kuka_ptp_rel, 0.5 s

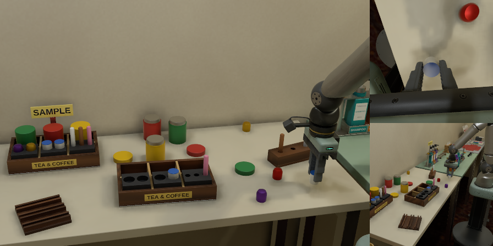R joints 73 2 1 139 0 39 -67, 138 -289 869, 0 0 -100, -7 -100 0, 27. Torso joints 420. Camera 745 754 1573, -21 -87 -44, -97 23 2

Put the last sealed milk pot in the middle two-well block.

PTP_REL {A1 -8.97, A2 2.64, A3 5.88, A4 -12.57, A5 -0.68, A6 9.97, A7 15.25}
GRIP(24.7)
